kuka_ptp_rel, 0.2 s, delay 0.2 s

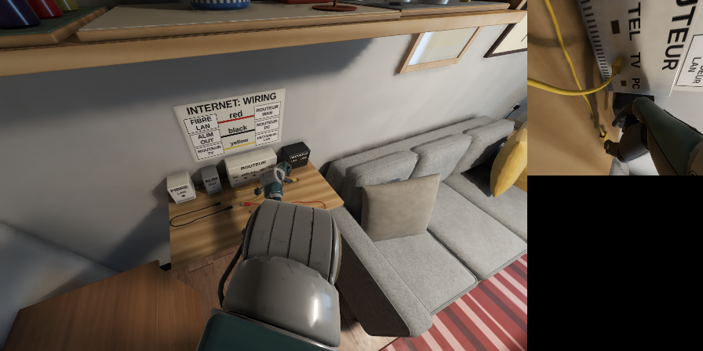R joints -4 5 70 98 -29 -57 -18, 97 -670 32, -63 -35 -70, 50 -87 -1, 15, tips 15 26 125, 15 68 126, 6 43 74, -10 41 66, -21 39 59. Torso joints 830. Base. Head -75 48. Camera 72 -81 690, 17 -64 -74, -97 -26 0

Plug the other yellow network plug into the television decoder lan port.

PTP_REL {A1 -0.41, A2 0.31, A3 0.50, A4 -1.15, A5 0.87, A6 0.91, A7 0.15}
GRIP(15.2)
